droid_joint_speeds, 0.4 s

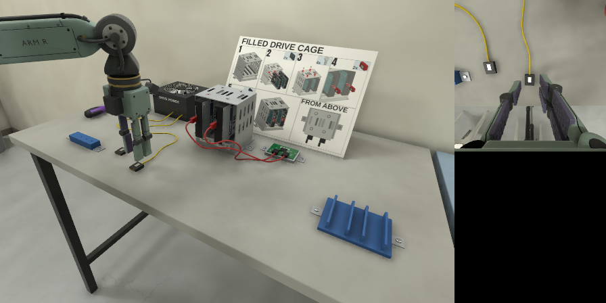R joints -74 104 75 124 -110 -95 135, 599 66 57, 0 0 -100, -12 -99 0, 34. Torso joints 571. Base. Camera 202 -330 368, 80 32 -51, 40 -92 4

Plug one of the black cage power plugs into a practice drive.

[0.00, -0.10, 0.18, 0.07, 0.18, 0.10, 0.02, 0.71, 0.001, 0.000, 0.000, 0.000]
